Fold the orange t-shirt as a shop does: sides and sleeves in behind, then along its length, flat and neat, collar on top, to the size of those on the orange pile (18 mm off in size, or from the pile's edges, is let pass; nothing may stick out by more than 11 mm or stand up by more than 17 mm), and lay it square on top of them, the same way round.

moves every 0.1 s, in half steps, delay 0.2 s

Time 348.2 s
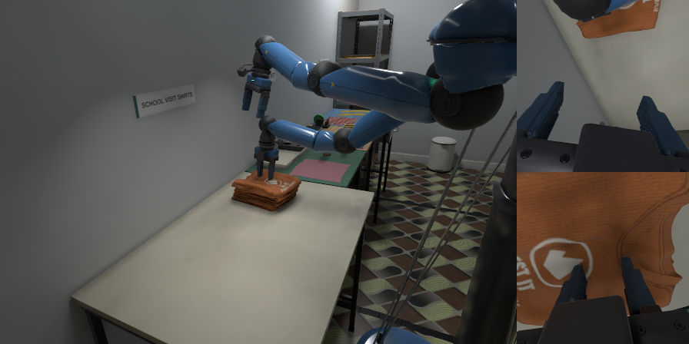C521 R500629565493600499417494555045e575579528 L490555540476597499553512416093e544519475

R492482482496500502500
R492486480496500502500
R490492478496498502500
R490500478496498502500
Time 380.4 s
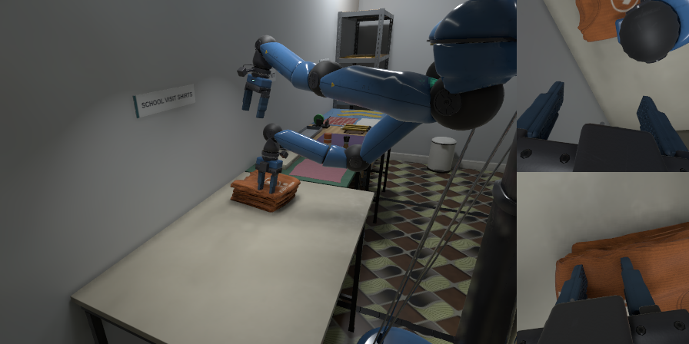C521 R501632535487599490417494555044e582592515 L490555540476597499553512416093e544519475

R500510500
R500498500500500500500
hold
hold
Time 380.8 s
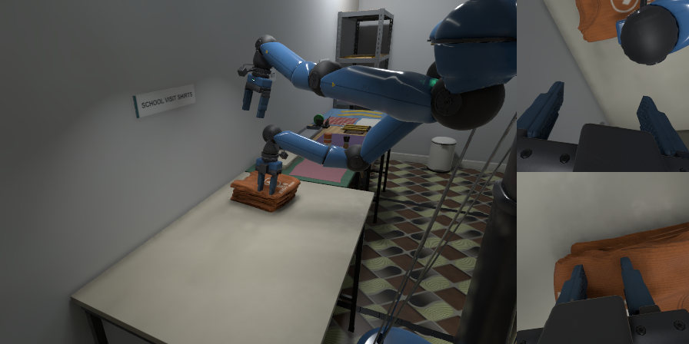C521 R501633535487599492417494555044e582592514 L490554540476597499553513416093e544519475

hold
hold
hold
R502500500
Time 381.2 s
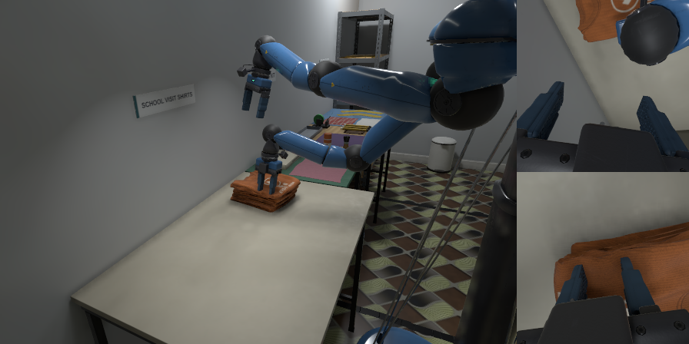C521 R501632535487599491417494555044e582592514 L490555540476597499553512416093e544519475

R502498500498502500500
R500494500
R498490500496500502500
R498484500496500504500
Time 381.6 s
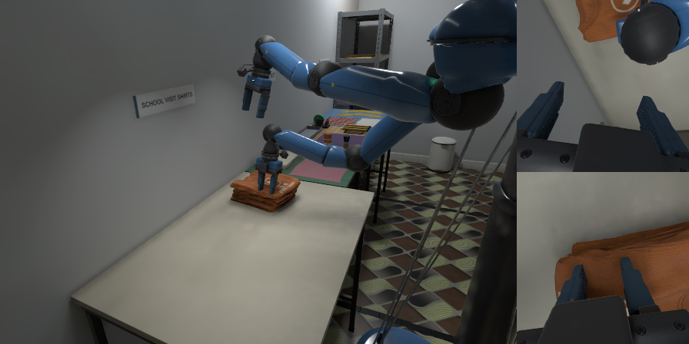C521 R501632535487599491417495556044e582592514 L490555540476597499553512416093e544519475

R498482498496500506503
R498480496494500506503
R496480496494500506505
R490480492494500506500
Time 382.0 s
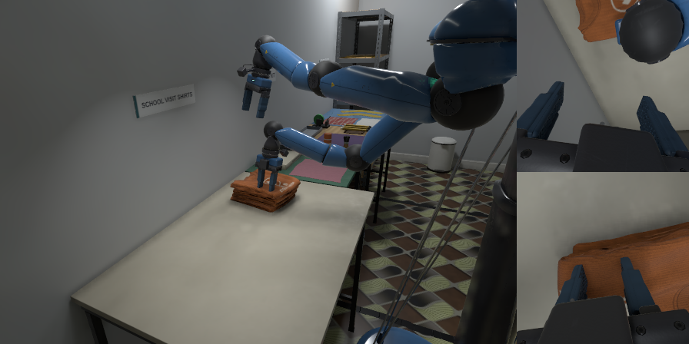C521 R500628534484598487417494556047e582592515 L490555540476597499553512416093e544519475

R486484488494500504506
R482488482496500504500
R478492480498500504507
R474498478
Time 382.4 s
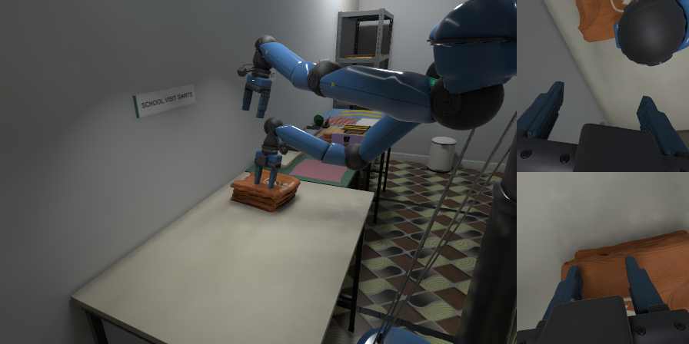C521 R498625533481597483417493556055e582591516 L490555540476597499553512416093e544519475

R472502476502498502507
R472510478504500498500
R474516482506502496508
R478520486510500494500
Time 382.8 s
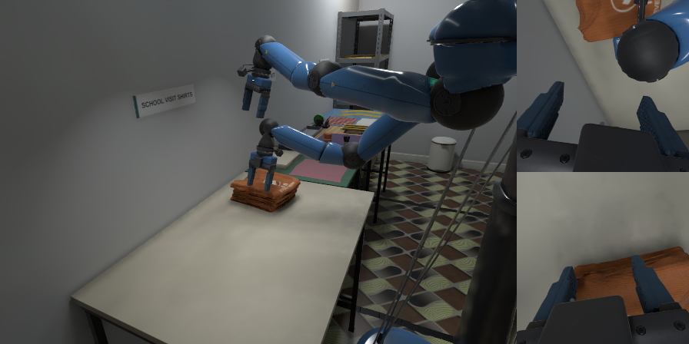C521 R492625528479596484417492555069e579589514 L490555540476597499553512416093e544519475

R482526490514500492506
R484528496516502490500
R488532498516502488505
R490532502516502486500
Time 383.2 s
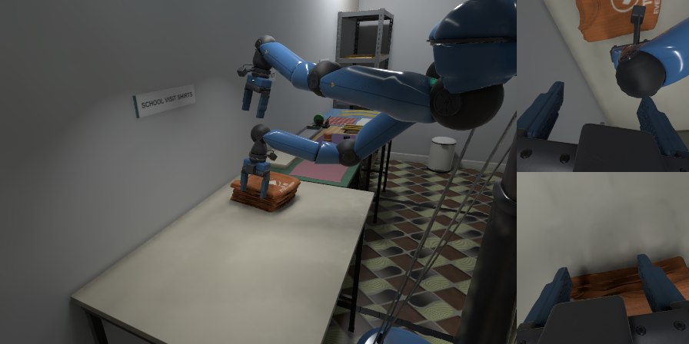C521 R488630525485598492417492555083e574585511 L490555540476597499553512416093e544519475

R494532504516502486504
R496532506514502488500
R496532506514502490500
R498528506512500490500
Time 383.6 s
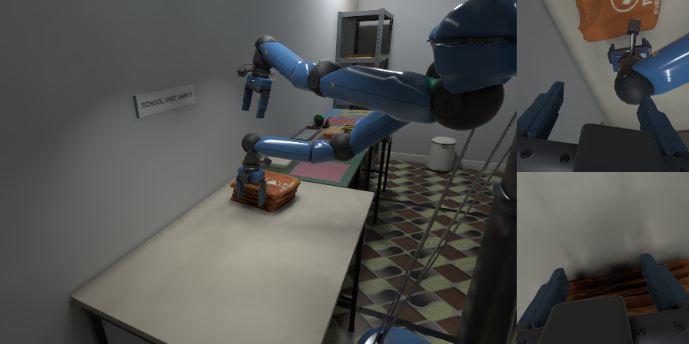C521 R485639526496600505417494556092e566578508 L490555540476597499553512416093e544519475

R502524506510500492500
R504520508508500494500
R504518510508500494500
R504516510506500496500
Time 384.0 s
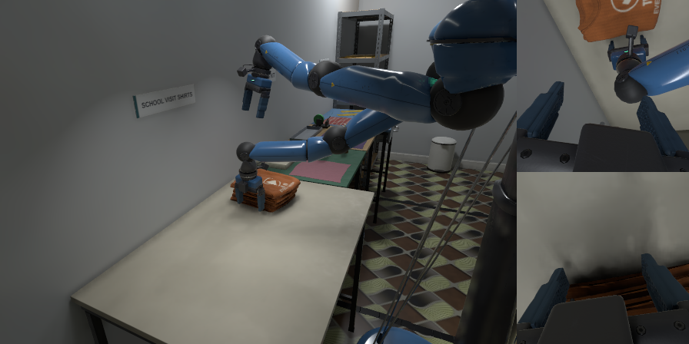C521 R485644527502599512417495556092e562572507 L490555540476597499553512416093e544519475

R506512508504500498500
R506510506
R506508506502500498500
R504504506
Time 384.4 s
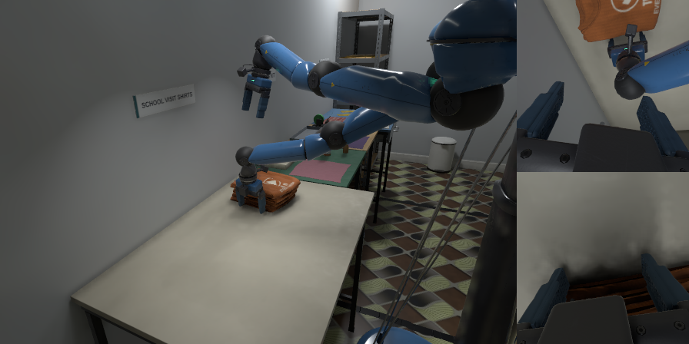C521 R486647529505599516417495556092e560568507 L490555540476597499553512416093e544519475

R502502504
hold
hold
hold
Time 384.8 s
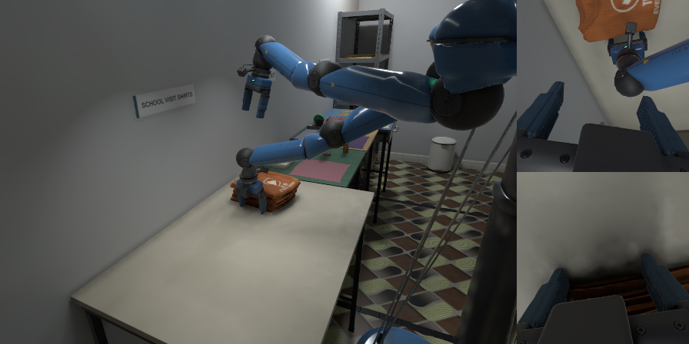C521 R487649530506598517417495555092e559567508 L490555540476597499553512416093e544519475

R500498500
hold
R502498502
hold
R504500504
R504500504
R506500504
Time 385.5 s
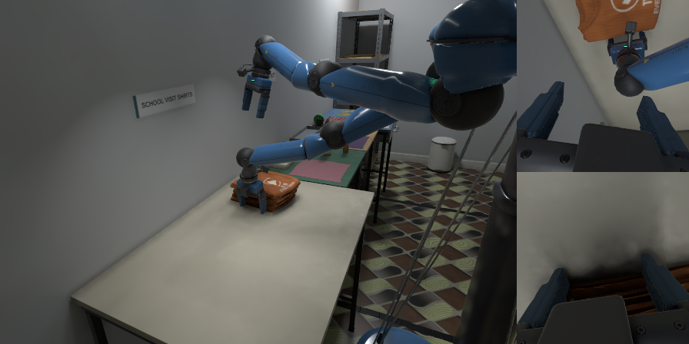C521 R487648530506598517417495555092e560568508 L490555540476597499553512416093e544519475

R508500504
R510500504500498500500
R512500504
R512500504500498500500
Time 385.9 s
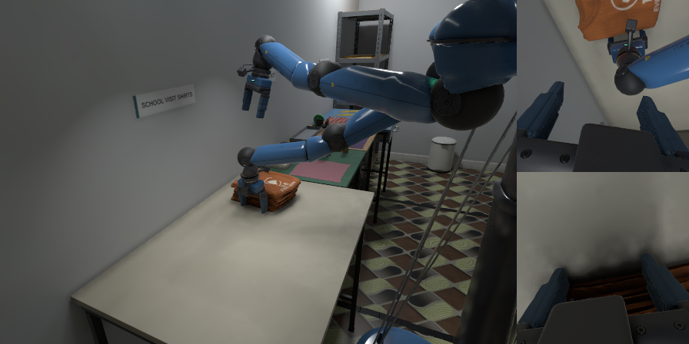C521 R488648531505598517417495555092e561571508 L490555540476597499553512416093e544519475

R512500502500496498500
R510502502500496498500
R512502502500496500500
R514500504500496500500
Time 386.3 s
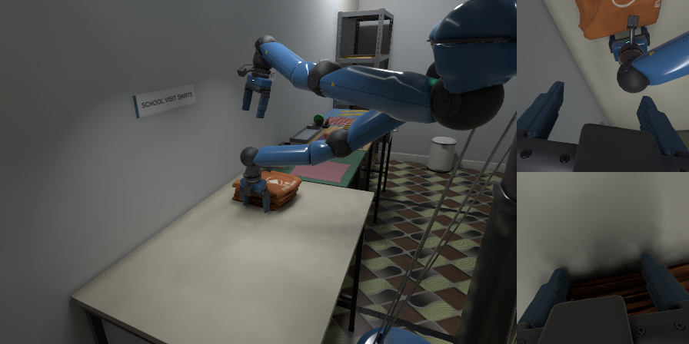C521 R491648532505598517415495553092e565576508 L490555540476597499553512416093e544519475

R514500504
R512500502500496498500
R512502502
R510502502498496500500
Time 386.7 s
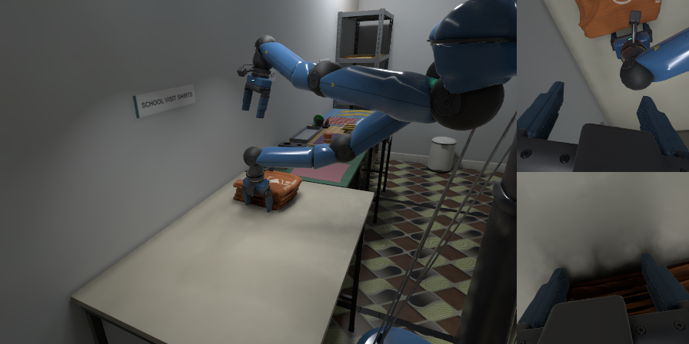C521 R493648533504598518414495550092e569581508 L490555540476597499553512416093e544519475

R512502502498496500500
R512502502500496498500
R512502502500496498500
R512502502
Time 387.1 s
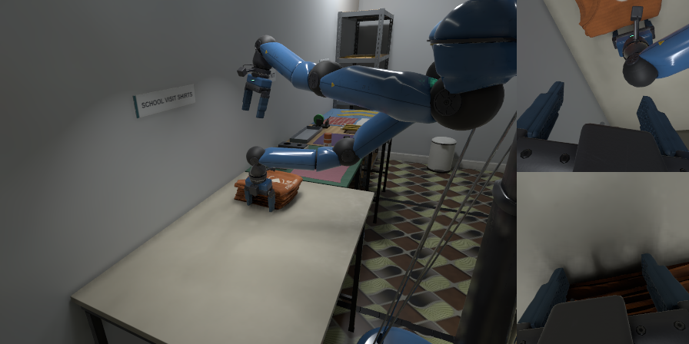C521 R495648533504598518412495548092e572584508 L490555540476597499553512416093e544519475

R512500502500498500500
R510500502
R508500502498498498500
R508500502498498498500
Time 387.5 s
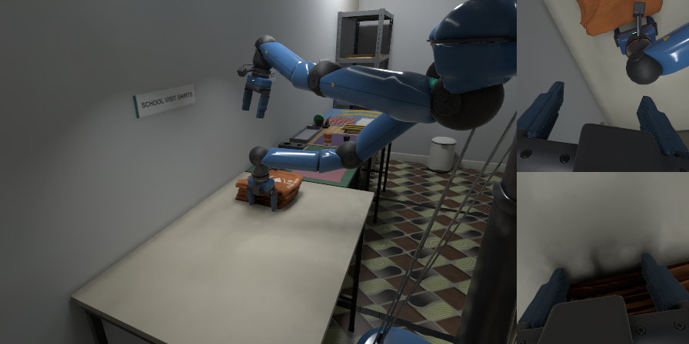C521 R497648533503598518411494546092e574586507 L490555540476597499553512416093e544519475

R508502502500498500500
R506502502500498500500
R506502502
hold
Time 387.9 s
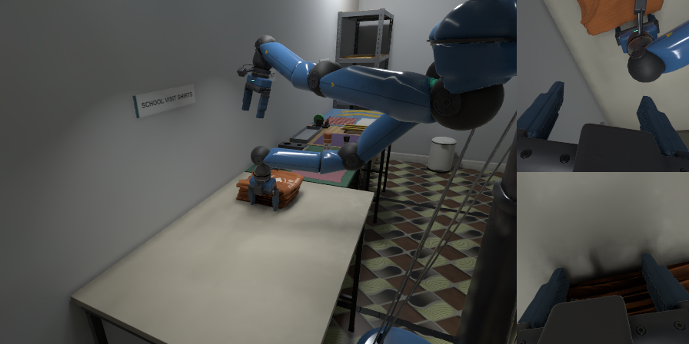C521 R499648534503598518411494544092e575588508 L490555540476597499553512416093e544519475

R504502502500500498500
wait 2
R502500498
R500500496
R498498492498500500500
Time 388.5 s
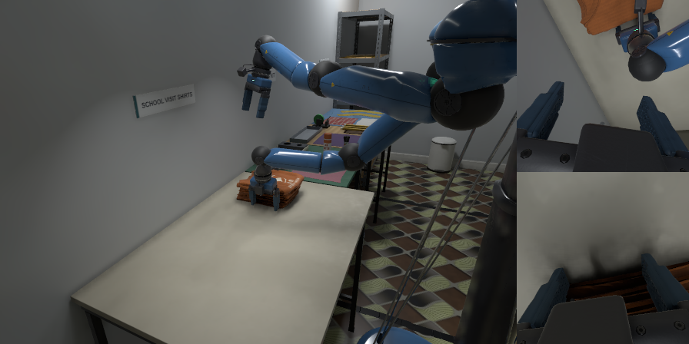C521 R499648534503598518410495544092e576588508 L490555540476597499553512416093e544519475

R496494488498502500500
R494492484498502502500
R494490482496504502500
R494488478496506502500
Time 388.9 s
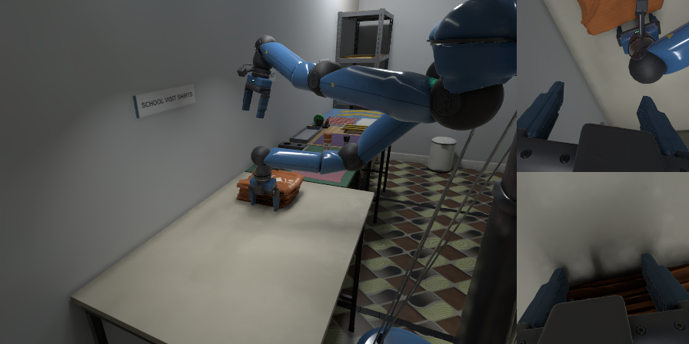C521 R499648532503599517411495545092e576588507 L490555540476597499553512416093e544519475

R494482476494506504500
R500480476492508504500
R506476478490512506500
R510472480488514508500
